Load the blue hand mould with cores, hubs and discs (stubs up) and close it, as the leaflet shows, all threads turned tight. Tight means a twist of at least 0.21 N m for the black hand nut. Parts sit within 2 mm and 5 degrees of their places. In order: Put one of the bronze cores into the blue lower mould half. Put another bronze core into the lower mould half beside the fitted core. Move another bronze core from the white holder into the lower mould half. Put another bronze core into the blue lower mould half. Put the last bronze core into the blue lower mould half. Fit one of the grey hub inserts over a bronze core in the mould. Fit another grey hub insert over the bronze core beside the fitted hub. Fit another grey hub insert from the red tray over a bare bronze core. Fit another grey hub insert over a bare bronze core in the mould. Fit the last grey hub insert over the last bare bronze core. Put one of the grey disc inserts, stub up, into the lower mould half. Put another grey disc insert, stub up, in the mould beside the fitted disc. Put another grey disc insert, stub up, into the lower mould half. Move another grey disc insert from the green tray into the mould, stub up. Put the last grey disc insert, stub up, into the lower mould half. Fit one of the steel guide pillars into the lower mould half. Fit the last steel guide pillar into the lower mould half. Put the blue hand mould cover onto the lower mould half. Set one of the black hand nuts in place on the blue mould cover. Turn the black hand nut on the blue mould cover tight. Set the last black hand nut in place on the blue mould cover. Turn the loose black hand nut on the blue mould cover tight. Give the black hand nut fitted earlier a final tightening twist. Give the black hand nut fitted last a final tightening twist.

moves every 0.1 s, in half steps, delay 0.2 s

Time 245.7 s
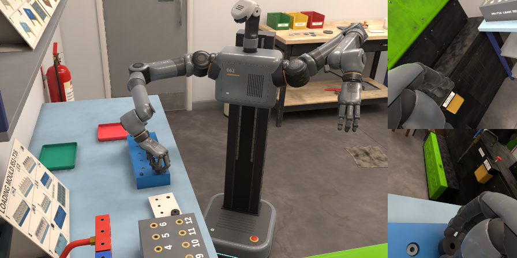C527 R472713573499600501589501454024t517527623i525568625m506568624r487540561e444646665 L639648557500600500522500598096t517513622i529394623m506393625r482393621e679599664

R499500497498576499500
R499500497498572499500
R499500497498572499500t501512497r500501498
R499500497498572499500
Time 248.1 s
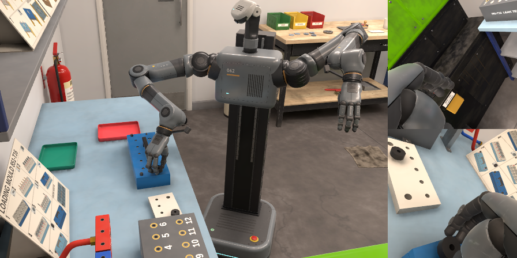C527 R472713572499600501455500411032t516522624i526570625m506571624r486542556e443652673 L639648557500600500522500598096t517513622i529394623m506393625r482393621e679599664

R500498500500414500500t500501500m500501500r500499505e496446505
R500498500498424499500r500499505
R498498499501430498500r500499506
R498500499501432498500t501500500r500499505
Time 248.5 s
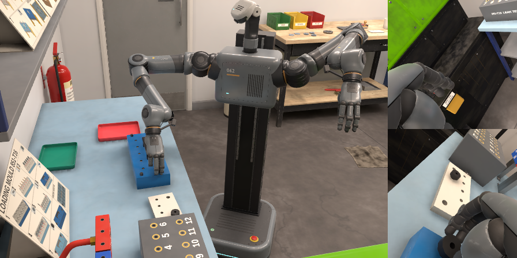C527 R472713573499600501522501402032t516522624i526571625m506571624r487541560e441640679 L639648557500600500522500598096t517513622i529394623m506393625r482393621e679599664

R501498498500430500500
R500498500500424500500r500500502e505532464
R502498501502412501500
R502500501502404501500
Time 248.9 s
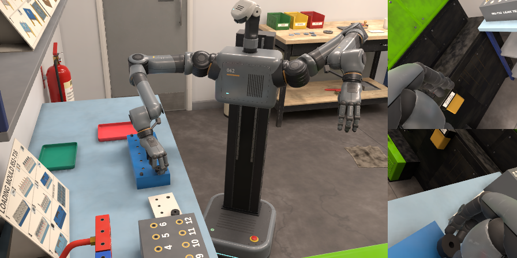C527 R472713572499600500568501427032t517523624i526571625m506571624r487540566e441638674 L639648557500600500522500598096t517513622i529394623m506393625r482393621e679599664

R501500498502400501500
R500502500502398501500
R502502501502398501500e541514409
R502500501502412501500
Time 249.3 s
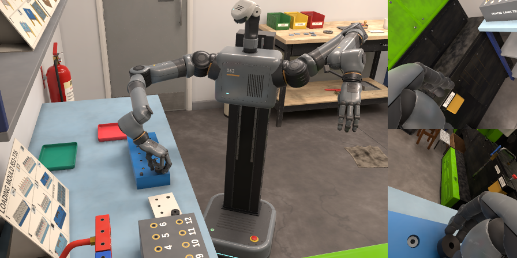C527 R472713572500600499600500491033t517523624i526571625m506571624r487540567e445647660 L639648557500600500522500598096t517513622i529394623m506393625r482393621e679599664

R500498500501450503500
hold
hold
hold
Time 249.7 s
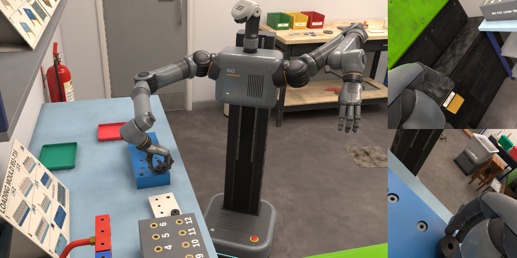C527 R472713572501600500591500541033t517523624i526571625m506571624r487540567e452650645 L639649556500600500521500598096t517513622i529394623m506393625r482393621e679599664

hold
R500500500502502501500t500501500i500498500m500499500
R499500502502506501500t500505500i499494500m500496500
R499500502500506500500
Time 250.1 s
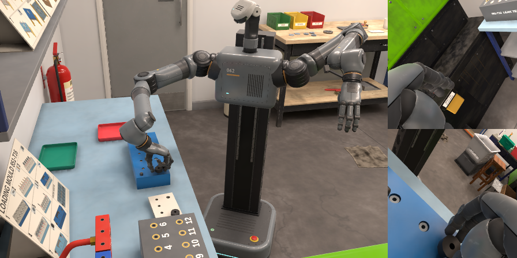C527 R472713572500600500591500541033t517523624i526571625m506571624r487540567e452650645 L639648557500600500522500598096t517513622i529394623m506393625r482393621e679599664

R499500502500506500500t500505500i499494500m500496500
R499500502500512500500t500499500i500499499m500495500
R500500500500524500500t500503499i500497499m500499500
R498502499500554500500t501509498i500495499m500498499r500500499
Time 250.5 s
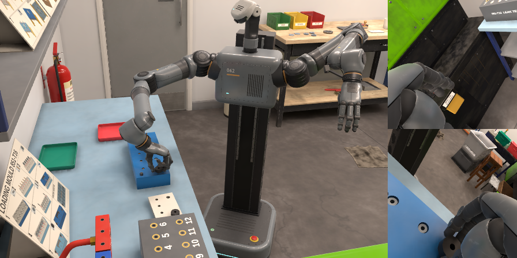C527 R472713573500600501593500536027t516525624i525567625m506568625r487540567e452650646 L639648557500600500522500598096t517513622i529394623m506393625r482393621e679599664

R497502501498582499500t502514497i499492499m500496498r500500497
R499500502498596499500t502515497i499491498m500495498e463476586
R499500502498598499500t503513497r500500497
R499500502498598499500r500500497
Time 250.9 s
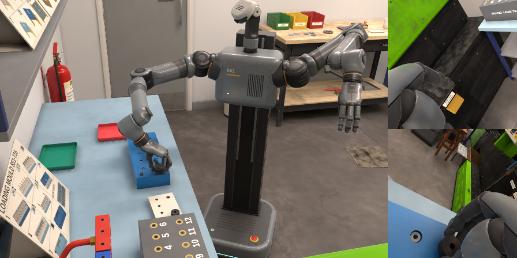C527 R472713573499600501599501490025t516526623i525567625m506568625r487540565e447649655 L639648557500600500522500598096t517513622i529394623m506393625r482393621e679599664

R497500501498596499500m500494498r500500497
R497500501498586499500r500500497
R499500502498574499500
R500500500498570499500r500501497
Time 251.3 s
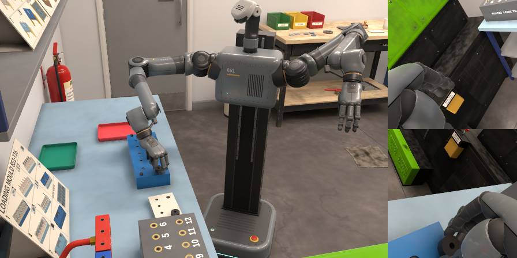C527 R472713573499600501567501426025t517527623i525568625m506567624r487540561e442642672 L639648557500600500522500598096t517513622i529394623m506393625r482393621e679599664

R500500500498570499500
R502500501498570499500
R502500501500576500500m500495498r500501498
R500500500500586500500
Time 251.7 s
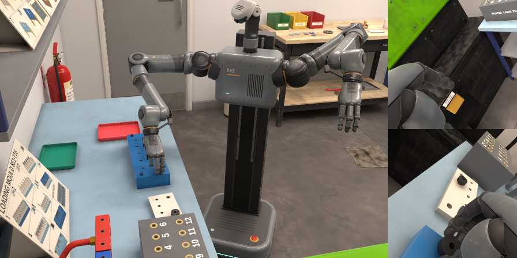C527 R472713573500600501520501402025t517526623i525568625m506567624r487541558e441639679 L639648557500600500522500598096t517513622i529394623m506393625r482393621e679599664

R501500498500596500500
R501500498499600502500
R501500498499600502500
R499500497500600500500e526550426
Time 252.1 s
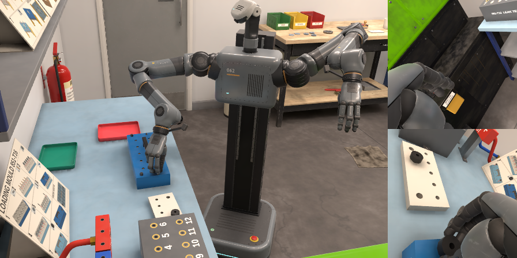C527 R472713573501600501454501411025t517526623i525568625m506567624r487542556e442648676 L639648557500600500522500598096t517513622i529394623m506393625r482393621e679599664

R500500500500584500500
R500500500501544503500
hold
hold
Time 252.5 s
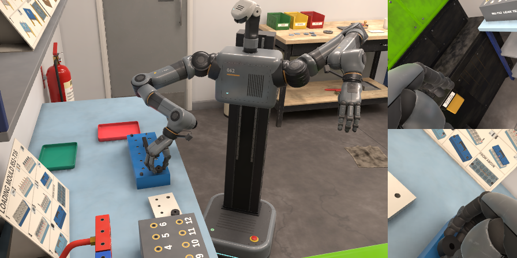C527 R472713572501600500410500457025t516526623i525567625m506567624r487542556e447659663 L639649556500600500522500598096t517513622i529394623m506393625r482393621e679599664

Rt502510498i499494498m500497499r500501500
Rt502509498
Rt502508498m500498499
Rt501503500i500498500m500499500
R500500500500496500500t500499500i500500501m500500499r500499500
R500500500500490500500i500501500m500501500
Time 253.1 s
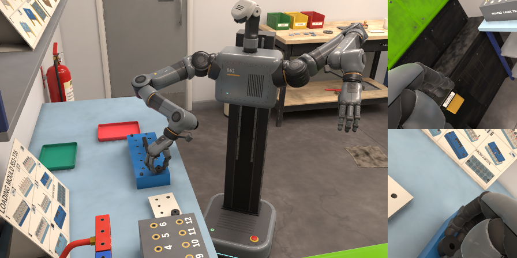C527 R472713572500600501409500458025t516525623i525567625m506567624r486543556e447660661 L639648557500600500522500598096t517513622i529394623m506393625r482393621e679599664

R500500500500484500500t500499500i500502500m500502500
R500500500500456500500t500498500i500502500m500503501
R500500500500420500500i500502500m500502500
R499500504500404500500
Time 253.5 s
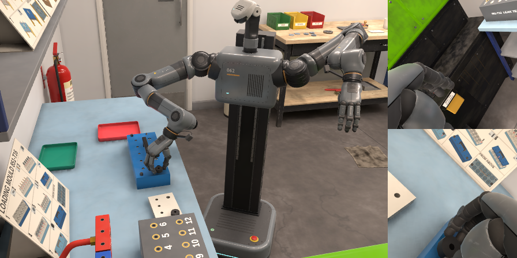C527 R472713572500600501412500452029t516523624i525569625m506568624r487542556e447659663 L639648557500600500522500598096t517513622i529394623m506393625r482393621e679599664

R500500504501400498500i500502500r500499502e480438563
R501498503501400498500m500501500r500499504
R500498500501404498500r500499505
R499498497498412499500i500500499r500499506e496450509
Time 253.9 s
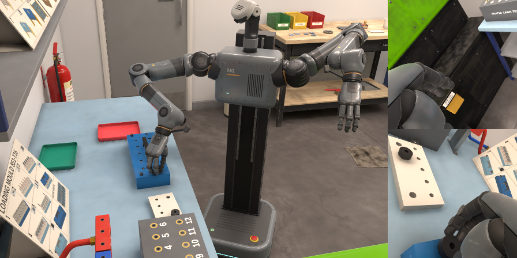C527 R472713573500600501461501408032t516522624i526571625m506570624r487542557e442648676 L639648557500600500522500598096t517513622i529394623m506393625r482393621e679599664

R498498499498424499500t500501500
R496498500501430498500r500500504
R498500499501430498500r500500503
R501498498500430500500
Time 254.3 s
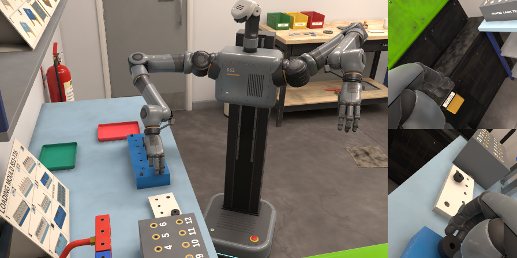C527 R472713573499600501526501403033t516522624i526571625m506571624r487540563e441638678 L639648557500600500522500598096t517513622i529394623m506393625r482393621e678598664

R500498500500428500500
R502500501500416500500
R502500501501404498500
R500500500503400499500
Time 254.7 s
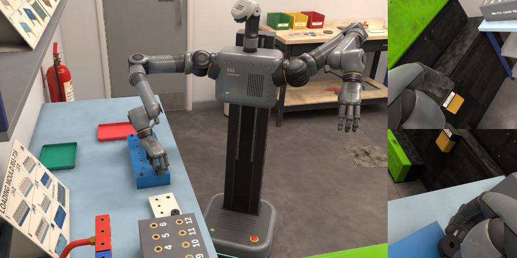C527 R472713573499600501572501430032t516523624i526571624m506571624r487540566e442639672 L639648557500600500522500598096t517513622i529394623m506393625r482393621e678598664

R500502500502400501500
R503500499501398503500
R500500500501406503500
R500500500502442501500
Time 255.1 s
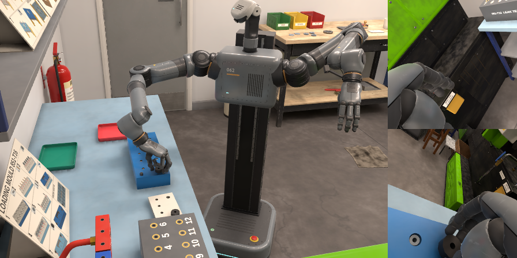C527 R472713573501600500600499497032t516523624i526571624m506571624r487540566e447648656 L639648557500600500522500598096t517513622i529394623m506393625r482393621e678598664

hold
hold
hold
hold
